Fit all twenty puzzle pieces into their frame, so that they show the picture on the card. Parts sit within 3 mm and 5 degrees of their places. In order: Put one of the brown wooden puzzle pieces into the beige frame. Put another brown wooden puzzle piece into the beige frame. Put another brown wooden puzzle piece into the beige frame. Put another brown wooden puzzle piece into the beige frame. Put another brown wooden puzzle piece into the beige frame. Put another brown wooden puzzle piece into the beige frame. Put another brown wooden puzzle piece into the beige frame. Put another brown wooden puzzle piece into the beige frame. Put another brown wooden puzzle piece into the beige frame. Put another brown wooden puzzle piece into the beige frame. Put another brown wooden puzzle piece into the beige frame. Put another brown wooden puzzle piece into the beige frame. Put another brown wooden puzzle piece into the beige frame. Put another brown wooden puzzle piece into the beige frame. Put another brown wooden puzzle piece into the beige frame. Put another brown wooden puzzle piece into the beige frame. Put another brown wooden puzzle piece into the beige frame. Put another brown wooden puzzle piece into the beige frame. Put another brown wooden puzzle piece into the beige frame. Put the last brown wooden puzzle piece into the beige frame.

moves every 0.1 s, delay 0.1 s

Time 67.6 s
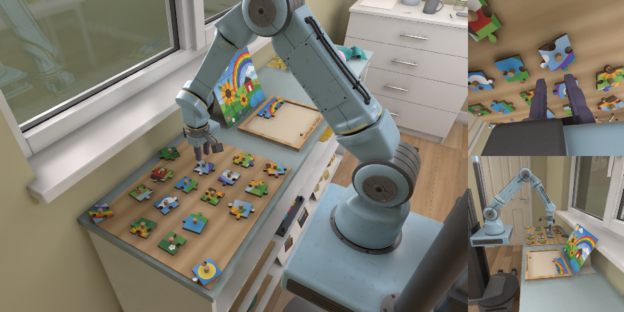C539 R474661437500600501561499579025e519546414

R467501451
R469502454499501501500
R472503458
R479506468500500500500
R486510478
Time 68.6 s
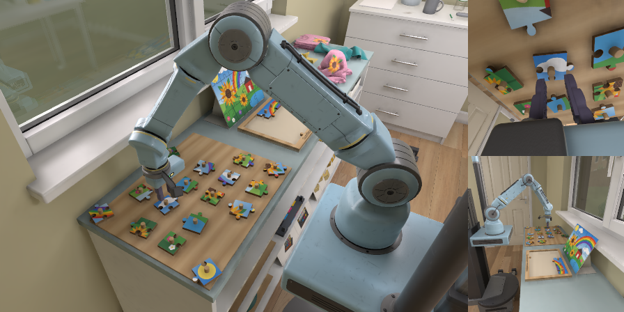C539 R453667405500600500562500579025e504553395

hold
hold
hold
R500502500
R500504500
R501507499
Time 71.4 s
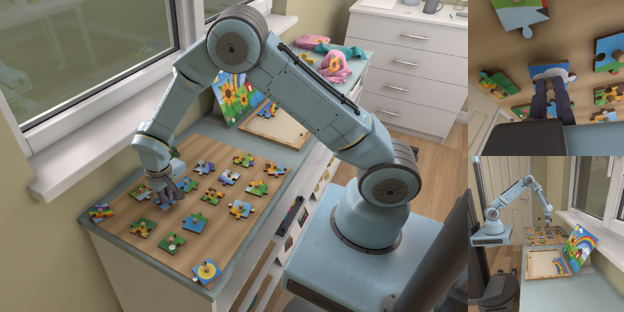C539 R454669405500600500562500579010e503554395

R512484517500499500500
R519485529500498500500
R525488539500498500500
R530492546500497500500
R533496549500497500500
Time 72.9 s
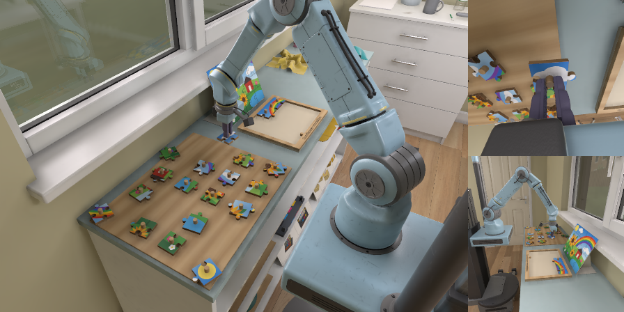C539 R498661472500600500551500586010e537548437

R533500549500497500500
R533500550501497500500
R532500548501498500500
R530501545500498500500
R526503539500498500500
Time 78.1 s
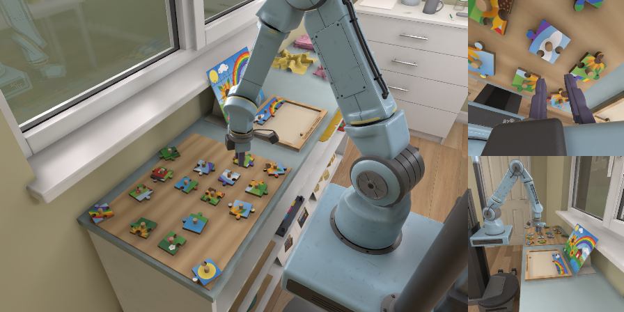C539 R506661430500600500474500596025e539536421

R485500439500486500500
R485500439499486500500
R485501438499486500500
R486501439500485500500
R486500439500485500500
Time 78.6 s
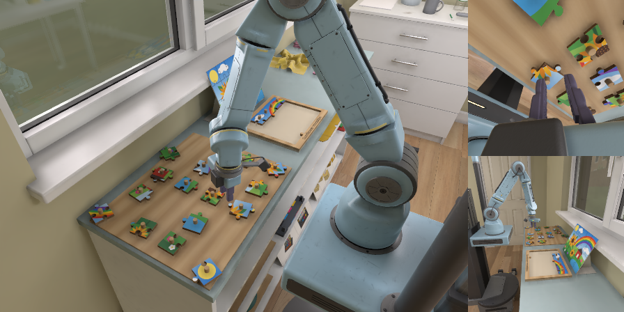C539 R498661396499600500448500585025e528534400

R486500439500486500500
R486500439500486500500
R486501442499486500500
R487503448499488500500
R490507461500491500500
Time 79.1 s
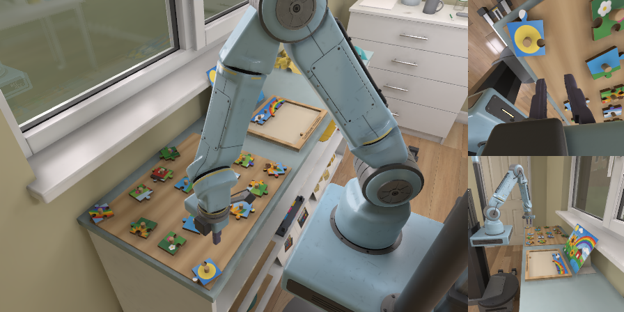C539 R490662363500600500427500568025e521536380

R494509472500493500500
R497510486
R499510495500499500500
R500508499
R500505500
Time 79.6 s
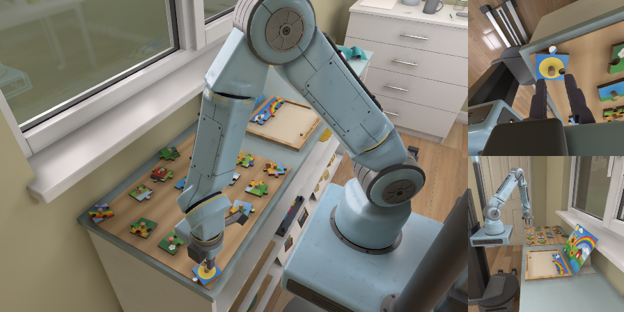C539 R488667353500600500421500562025e515540371

R500502500
hold
hold
R500502500
R500504501
R500507501
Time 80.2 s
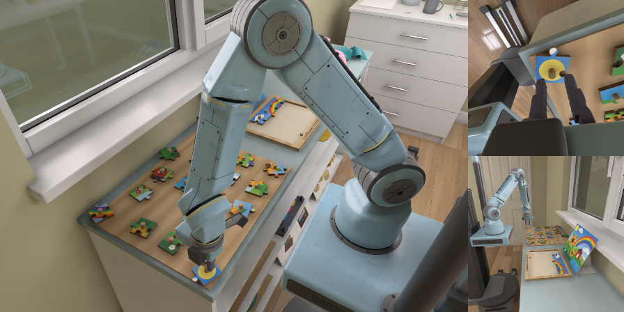C539 R488668353500600500421500562025e514541370

R500509501
R500510500
R500509500
R500507501
R500504501500500500483
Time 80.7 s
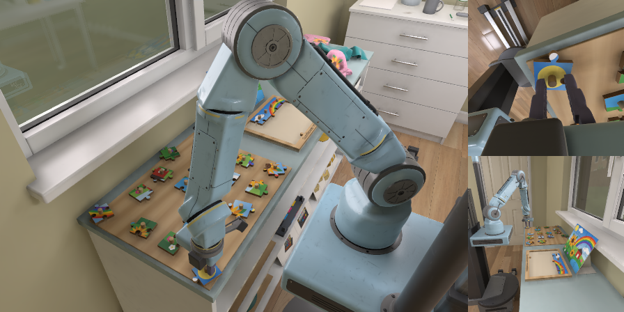C539 R488673353500600500421500562025e511544368

R499502500
R498500500
hold
R500498501
R500496500
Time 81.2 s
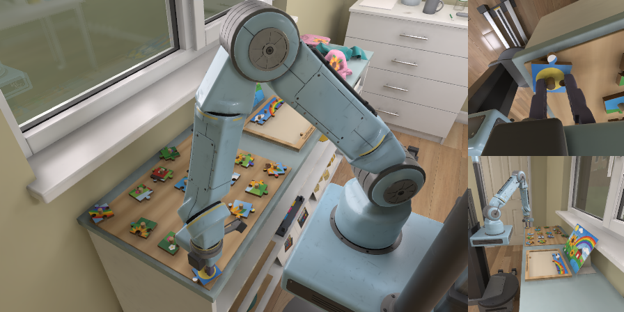C539 R487674354500600500421500562025e510545368

R500493500
R500492500
R500493501
R500496500
R500498500500500500496
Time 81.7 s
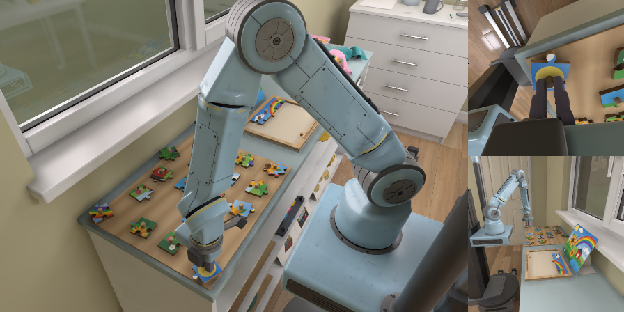C539 R487670354500600500421500562010e512543370

R500500500500500500504
hold
hold
hold
R500496501
R501492503500502500500
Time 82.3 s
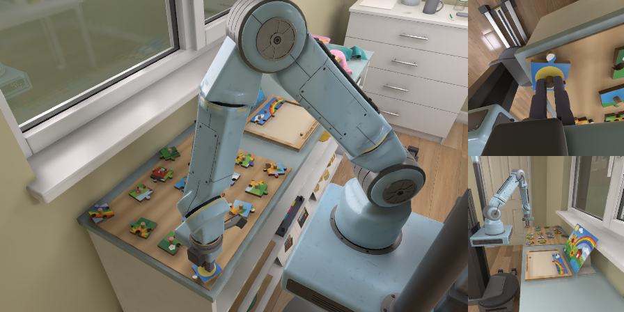C539 R487670354500600500421500562010e512543370

R503487510500506500500
R504485520500510500500
R506485533500517500500
R509487544500523500500
R511493552500528499500
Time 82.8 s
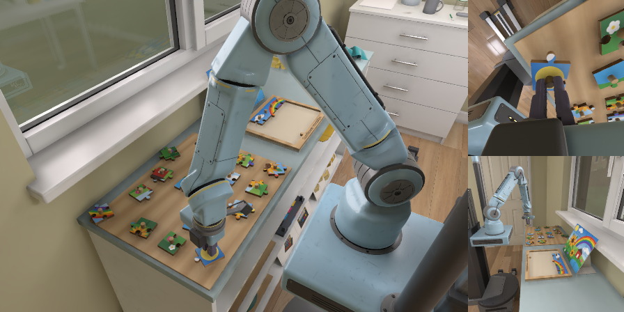C539 R489663362499600500432499574010e518537377

R512498557500530499500
R511500558500530500500
R512499558500530500500
R512500557500530500500
R512500558500530500500
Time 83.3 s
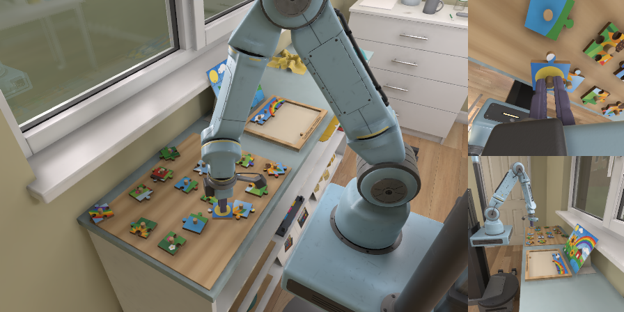C539 R495661393500600500482500598010e525534394

R511500557500530500500
R512500558501531500500
R512500558501531500500
R512500558500530500500
R512500558500530500500
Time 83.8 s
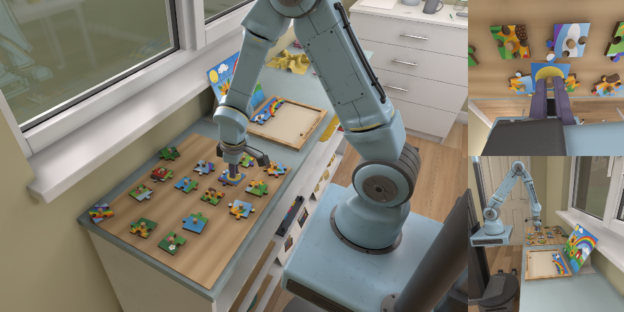C539 R502661425500600500539500592010e531535410

R512500558500531500500
R511500558500531499500
R512500558500530499500
R512500557500530500500
R512500557501530500500
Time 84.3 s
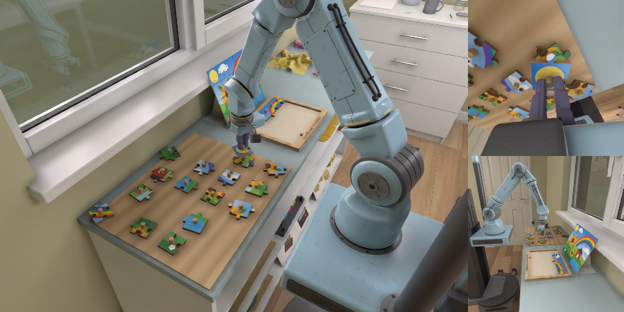C539 R508661457501600499584500555010e536540425

R511500557501530500500
R511500557500530500500e504518526
R512500556500529500500
R512500554500528500500
R508502543500523500500
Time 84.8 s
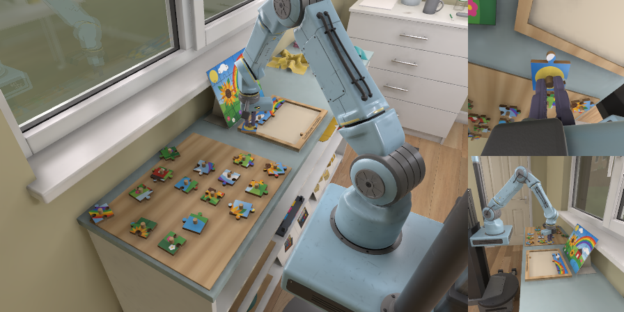C539 R515661488501600499600499500010e537550439

R507505533501518500500
R504509521501511500500
R502511511500505500500
R501512504500502500500
R500511501
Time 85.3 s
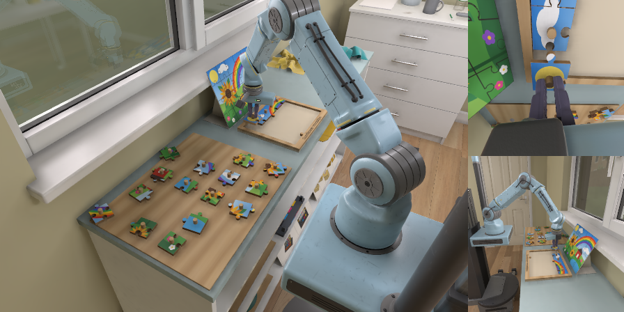C539 R518665504500600499596499471010e536559447

R500509499
R500506500
hold
hold
hold
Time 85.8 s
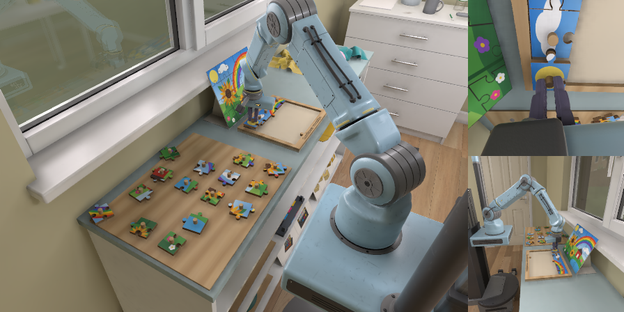C539 R518669504500600499596499470010e535561448

hold
R500501500
R500503500500501500500
R500504500
R500504500
R500504500
R500504500
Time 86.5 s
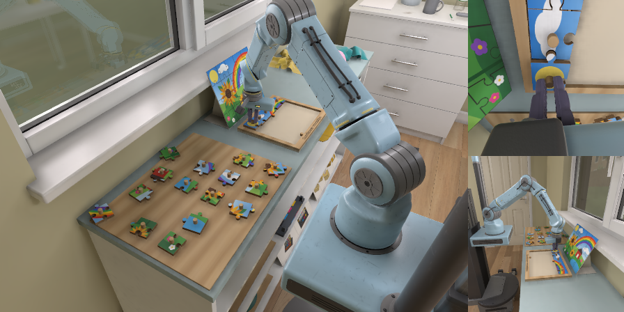C539 R518670504500600499595499470010e535562449

R500504500
R500503500
R499502500
hold
hold
